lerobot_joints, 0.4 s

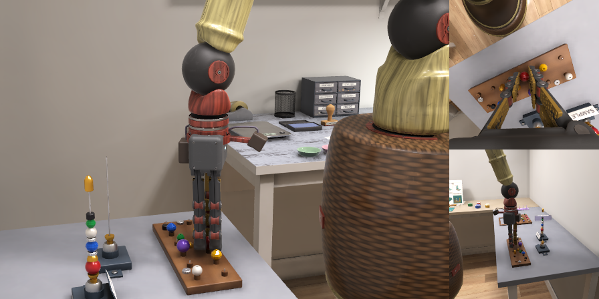R joints -28 13 39 108 1 19 31, 413 203 45, -1 0 -100, 7 100 0, 19. Torso joints 249. Camera 357 1159 449, 3 -97 -26, -100 -3 1
{"j1.pos": -27.7, "j2.pos": 13.2, "j3.pos": 39.5, "j4.pos": 108.0, "j5.pos": 0.6, "j6.pos": 19.4, "j7.pos": 30.9, "grip.pos": 15, "t1.pos": 249.3}

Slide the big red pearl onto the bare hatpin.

{"j1.pos": -27.1, "j2.pos": 9.8, "j3.pos": 36.6, "j4.pos": 108.8, "j5.pos": 0.5, "j6.pos": 24.9, "j7.pos": 30.5, "grip.pos": 10, "t1.pos": 249.3}
